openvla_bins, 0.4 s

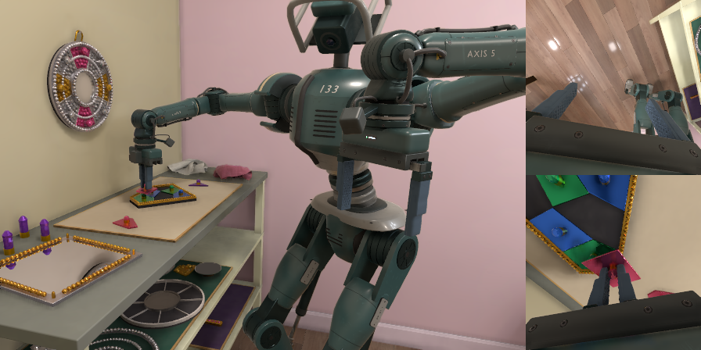R -374 31 1257, -4 97 23, 79 17 -59, 14. L 157 52 547, -3 97 23, -56 -20 80, 110. Base. Camera 407, 3 -97 -23

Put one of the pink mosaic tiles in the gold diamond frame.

148 128 152 126 220 149 21 128 128 128 128 128 128 255 128 128 128
